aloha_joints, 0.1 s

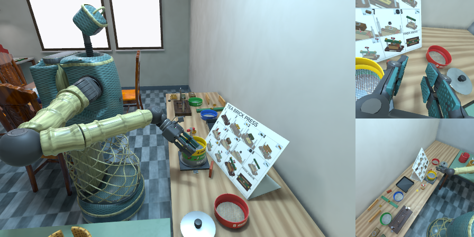R joints 121 86 54 133 33 70 82, 667 -488 166, 76 -32 -57, -38 -92 1, 38. Torso joints 560. Camera 634 -1196 689, -4 89 -46, 100 4 -1
[2.115, 1.496, 0.936, 2.326, 0.580, 1.229, 1.429, 0.34, 0.560]

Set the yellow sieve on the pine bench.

[2.123, 1.471, 0.937, 2.404, 0.595, 1.271, 1.464, 0.34, 0.560]
